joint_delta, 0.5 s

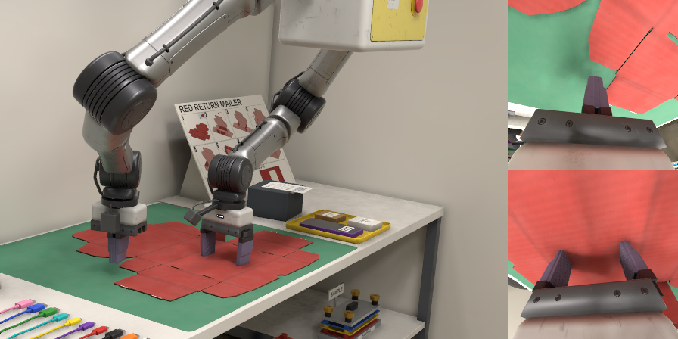R joints 34 5 -104 85 33 -74 8, 224 66 15, 0 0 -100, 100 -3 0, 80. L joints 27 50 -77 98 42 -61 -19, 335 281 37, 0 0 -100, -97 -25 0, 0. Torso joints 563. Camera -702 1506 546, 51 -84 -20, -85 -53 7

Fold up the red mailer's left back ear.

R495497498485496511498500 L496495499481498512492501 T499
